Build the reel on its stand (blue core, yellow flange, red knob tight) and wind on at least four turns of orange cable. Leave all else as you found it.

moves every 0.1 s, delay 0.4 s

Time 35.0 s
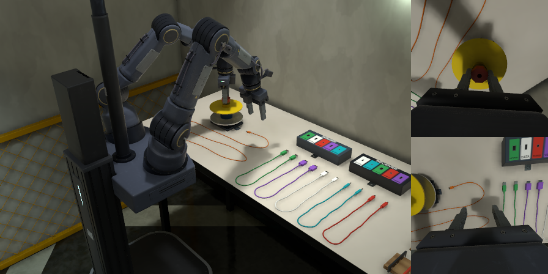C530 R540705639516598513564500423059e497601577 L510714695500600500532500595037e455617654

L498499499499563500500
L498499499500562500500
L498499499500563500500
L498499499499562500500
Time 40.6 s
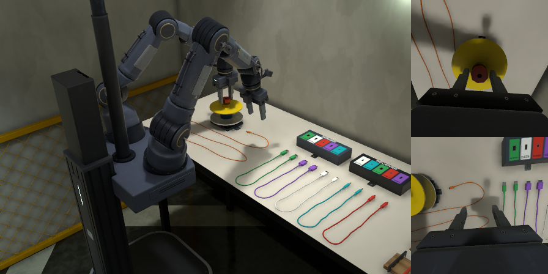C530 R540705639516598513564500423059e497601577 L510714695500600500569500572049e452615661

L499499500501487500460
L499500500
L499500500500500500460
L499500500500500500490
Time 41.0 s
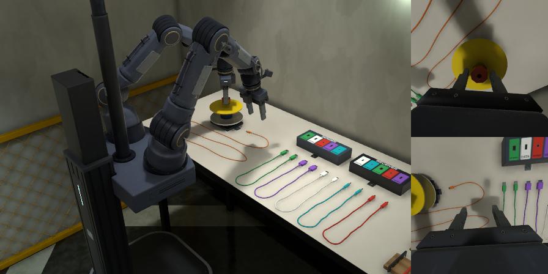C530 R540705639516598513564500423059e497601577 L510714695500600499492501600049e456618653

L499500500500500500490
L499500500500500500490
hold
hold
hold
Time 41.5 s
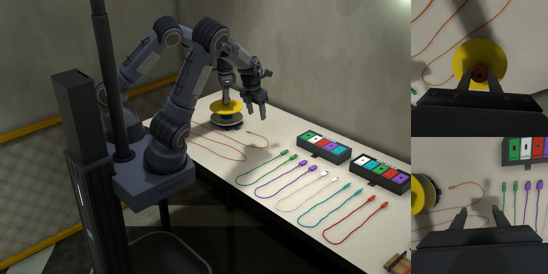C530 R540705639516598513564500423059e497601577 L510714695499600500487500599037e457619651

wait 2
L499500500500525500500
L499500500500550500500
L499500500499563500500
L499500500499562500500
L499500500499562500500
L498500499499561500500
L498500499499563500500
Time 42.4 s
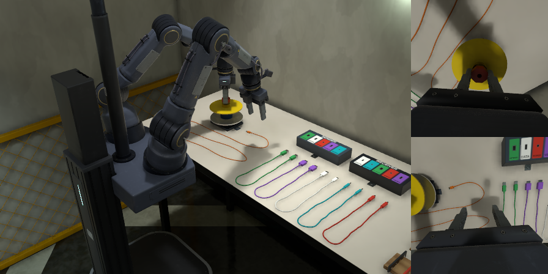C530 R540705639516598513564500423059e497601577 L510714695499600500522500598037e455617655

L498500499499563500500
L498500499499562500500
L498500499499562500500
L498500499500562501500
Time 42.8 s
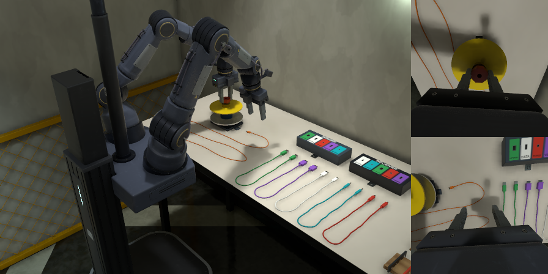C530 R540705639516598513564500423059e497601577 L510714696500600501589500545037e451615663

L498500499500563501500
L497500499499562501500
L497500500499562501500
L497500500500563501500
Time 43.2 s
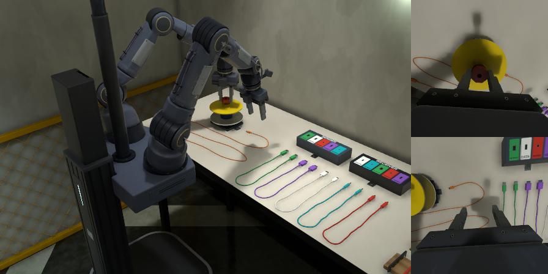C530 R540705639516598513564500423059e497601577 L510714696500600500591500458037e447614672

L497500500500562501500
L497500500500562501500e496506515
L497500500500563501500
L497500500500562501500
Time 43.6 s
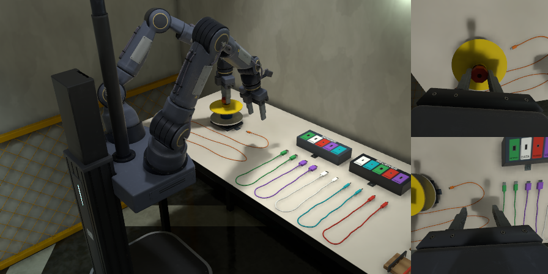C530 R540705639516598513564500423059e497601577 L511714695500600500523500403037e444615680

L497500501500561501500
L497500501500562501500
L497500501500563501500
L498500501500562501500
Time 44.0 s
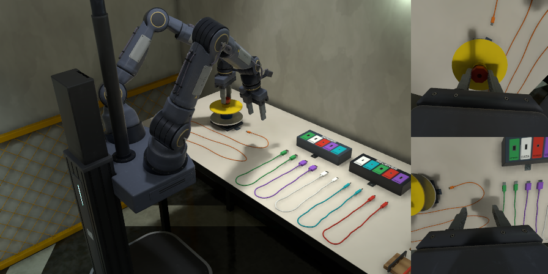C530 R540705639516598513564500423059e497602577 L511714695500600500438500422037e442617687

L498500501500562501500
L498500501500562500500
L498500501500563500500
L498500501500562500500
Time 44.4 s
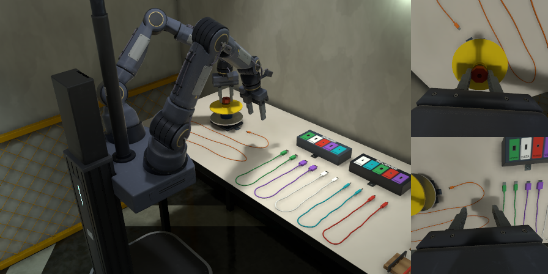C530 R540705639516598513564500423059e496601577 L510714695500600500400500499037e440620694

L498500501500558500512
L498500501500537500500
L499500500500515500500
hold
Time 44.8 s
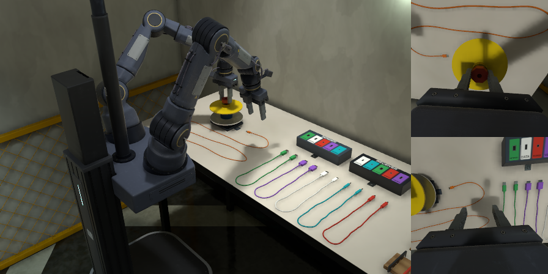C530 R540705639516598513564500423059e497602577 L510714695500600500437500577037e438624700

L499500499500496500500
L499499500500475500500
L499499500500452500500
L499499499500440500500
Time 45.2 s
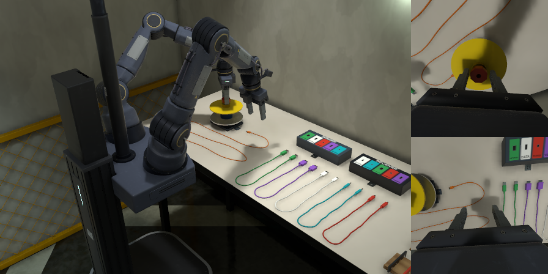C530 R540705639516598513564500423059e497601577 L510715696500600500487500599049e437627703

L499499499500438500500
L499499499500437500500
L499499499500438500500
L499500499500437501500
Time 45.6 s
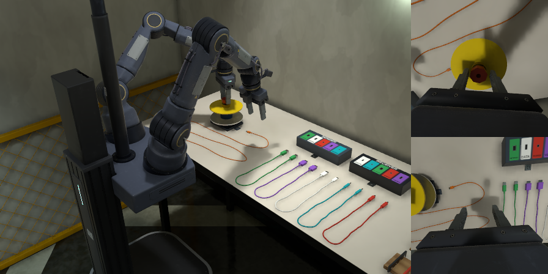C530 R540705639516598513564500423059e497602577 L510715696500600500455500589049e438626701

L499499500500438500500
L499499500501437500500
L499499500500438500500
L500499499500438500500
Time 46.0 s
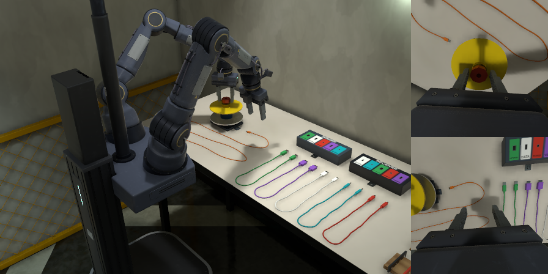C530 R540705639516598513564500423059e497602577 L510715695500600500402500521049e439621695

L499499500500437500500
L499499499500437500500
L499499500500437500500
L499500500500437500500
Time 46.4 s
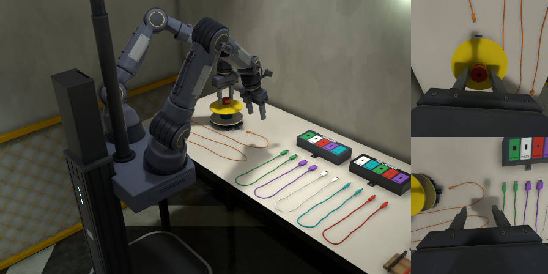C530 R540705639516598513564500423059e497602577 L510715695500600500422500437049e441618689

L499500500500438500500
L499499499500438500500
L499499499500438500500
L499499499500437500500e510500477
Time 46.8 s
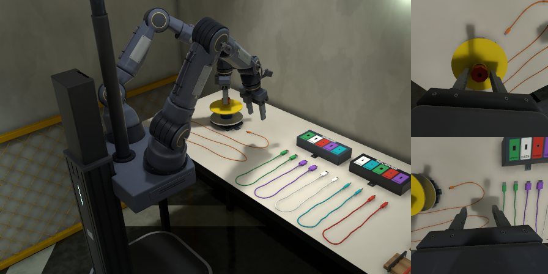C530 R540705639516598513564500423059e497602577 L510715695500600500501500400049e444616682

L499500500500438500500
L499499500500438500500
L499500500500439500500
L499499500500438500500
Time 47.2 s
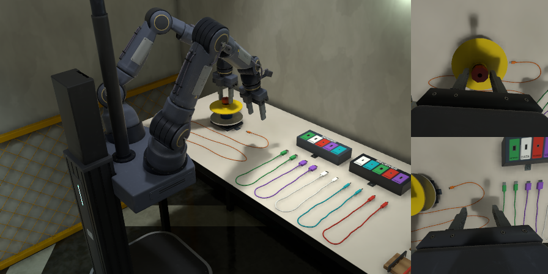C530 R540705639516598513564500423059e497602577 L510715695500600500580500439049e447615674

L499499500500439500500
L499499500500439500500
L499500499500438500500
L499500499500437500500
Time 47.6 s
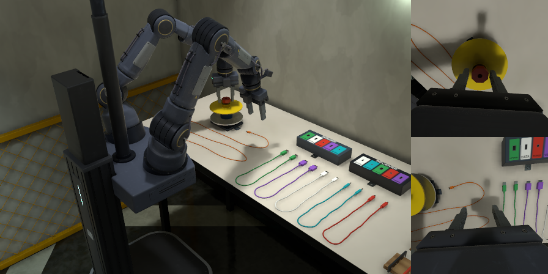C530 R540705639516598513564500423059e497602577 L510715695500600500597500525049e450615665

L498499500501442500460
L498499500501462500460
L499500500500485500460
hold
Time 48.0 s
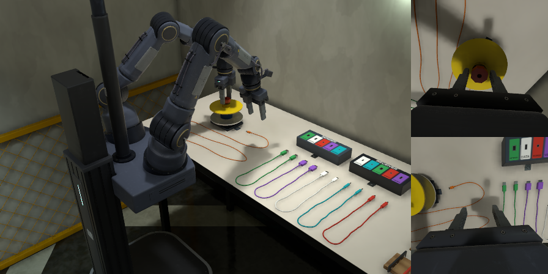C530 R540705639516598513564500423059e497602577 L510715695500600500542500591049e454617657

L499499500500500500461
hold
hold
hold
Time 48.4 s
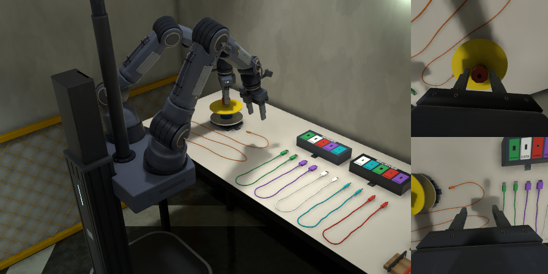C530 R540705639516598513564500423059e497602577 L510715695500600500487500599039e457619651

L499499500500525500500
L499499500500549500500
L499500500500560500500
L499500500499559500500
L499500500499560500500
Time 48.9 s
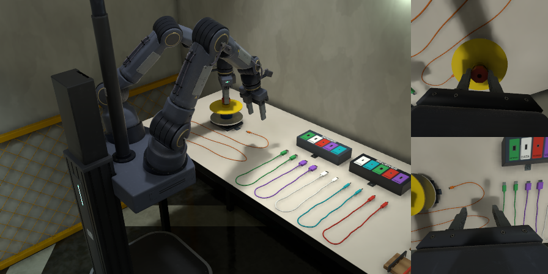C530 R540705639516598513564500423059e497602577 L510715695500600500489500599037e457619651

L499499499499560500500
L498499499500559500500
L498499499499560500500
L498499499499560500500
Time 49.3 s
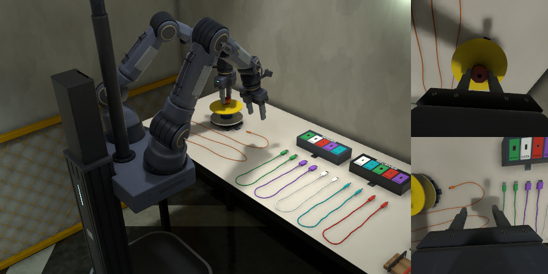C530 R540705639516598513564500423059e497602577 L510715696500600500568500573037e453616659

L498499499499561500500
L498499499500560500500
L498499500500561500500
L498499500500561500500
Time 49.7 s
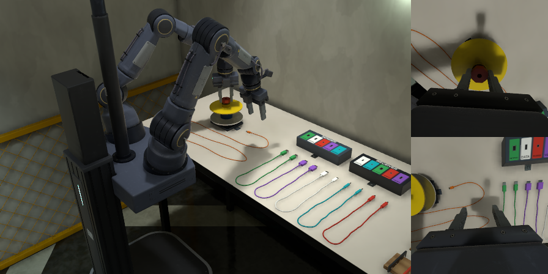C530 R540705639516598513564500423059e497602577 L510715695500600500600500496037e449615667

L498499500500560500500
L497499500500559501500
L497499500500559501500e497504515
L497499500500559500500
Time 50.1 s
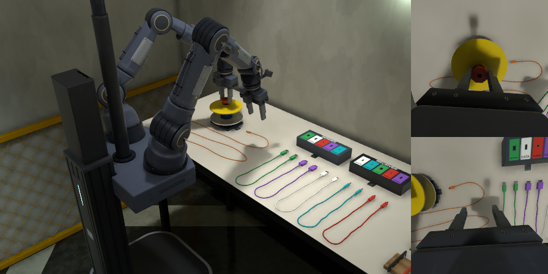C530 R540705639516598513564500423059e496602577 L511715695500600500561500421037e446615675

L497499500500561500500
L497499500500561501500
L497499500500560501500
L497499500500561500500
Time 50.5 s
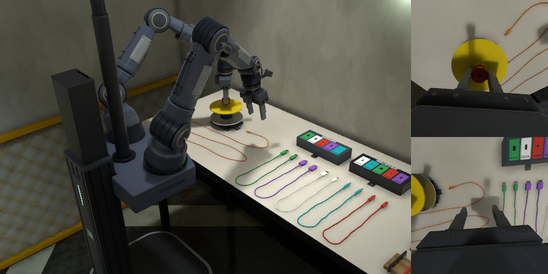C530 R540705639516598513564500423059e496601577 L511715695500600500481500402037e444616683

L498499500500561500500
L498499501500560500500
L498499501500560500500
L498499501500560500500
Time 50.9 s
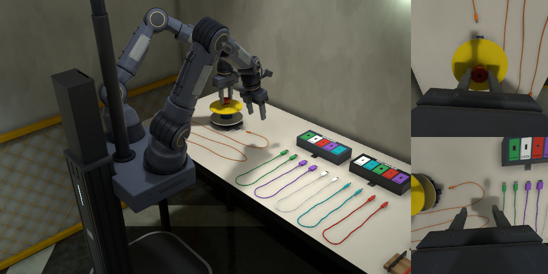C530 R540705639516598513564500423059e497601577 L510715695500600500413500451037e441618689

L498499501500560500500
L498499501500559500500
L498499501500557500500
L498499500500543500500
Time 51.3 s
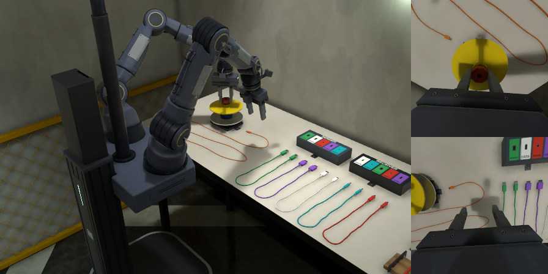C530 R540705639516598513564500423059e497601577 L510715695500600500407500536037e439622696

L498499500500529500500
L498500500500522500500
L498500500500520500500
L498500500500520501500e500508507
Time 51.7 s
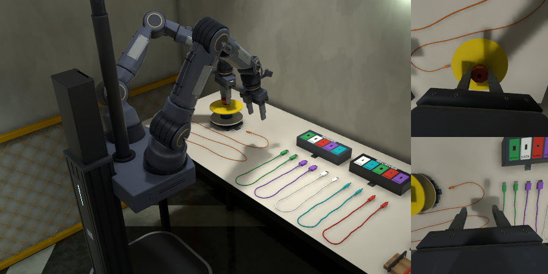C530 R540705639516598513564500423059e497601577 L510715695500600500461500592038e438626701

L498501499500520501500e498524521
L499500500500516500500e496533528
hold
L499500500
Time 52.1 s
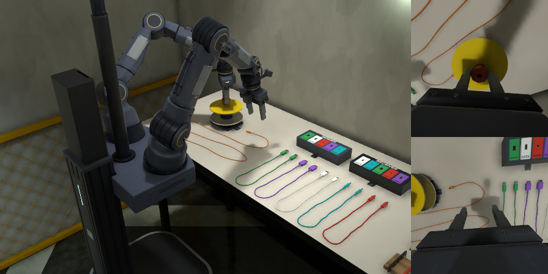C530 R540705639516598513564500423059e497601577 L510715695500600500490500600040e437627703

L499500500500501500500
hold
hold
L499500500500500500517
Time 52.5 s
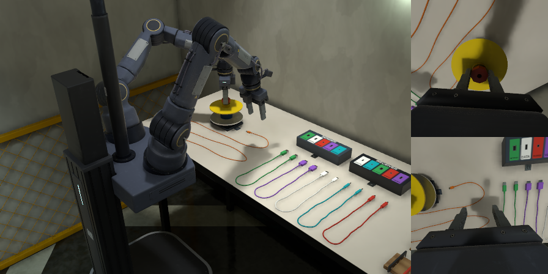C530 R540705639516598513564500423059e497602577 L510715695500600500508500600039e436636711

hold
hold
hold
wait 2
R499501505499494500484 L497495500500499500500
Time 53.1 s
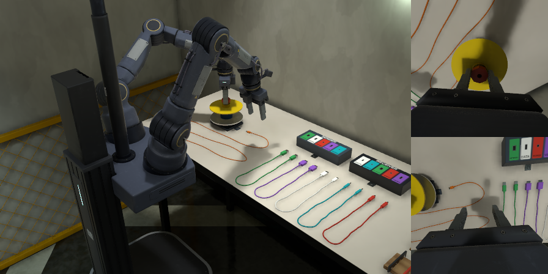C530 R540705639516598513564500423059e497601577 L510715695500600500508500600039e436636711

R498504517497482501500 L494487503500496500500
R497507531495468501500 L488483509500486500500e486491503
R496509542494456501500 L479487518500472500500
R495511548494449501500 L470495526500460500500
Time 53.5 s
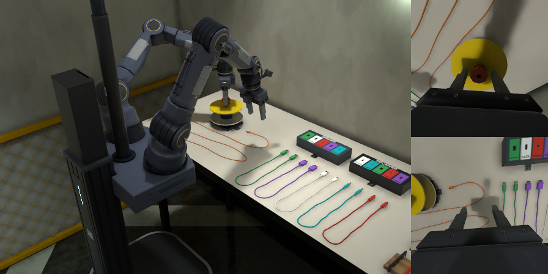C530 R540705639516598513564500423059e497601577 L510715696500600500508500600056e436636711

R495513548496446502500 L463498531500452500500
R495516542497446502500e532534527 L460499532500449500500
R496522532499448502500 L461498532500449500500
R496530522501449502500 L461498532500449500500
